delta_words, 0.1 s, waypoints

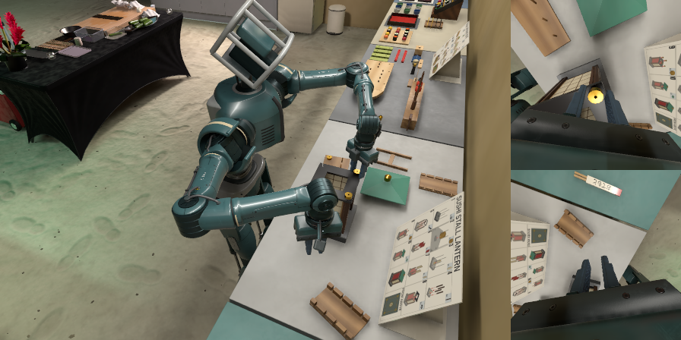R 130 766 541, 0 100 1, -99 0 -11, 21. L 348 852 940, 0 100 0, 50 0 -86, 35. Base. Camera 1086, -2 66 75, 100 4 0

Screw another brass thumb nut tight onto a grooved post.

R right 0 tipaway 0 L right 0 ccw 36 close 35 B500500500
